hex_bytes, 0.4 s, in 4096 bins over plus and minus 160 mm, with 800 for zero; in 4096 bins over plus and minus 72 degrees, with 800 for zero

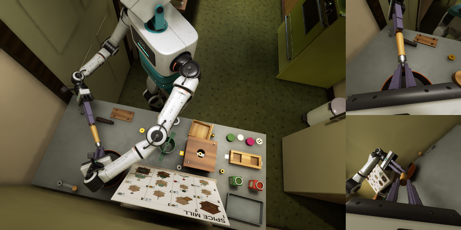R -389 915 316, 35 22 -91, -50 87 2, 25. L -334 953 176, -25 74 62, 93 0 37, 11. Base. Camera 1866, 5 93 37, 100 -5 0

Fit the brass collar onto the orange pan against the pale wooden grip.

800800887800800800FF7800800800800800800FF8800800800
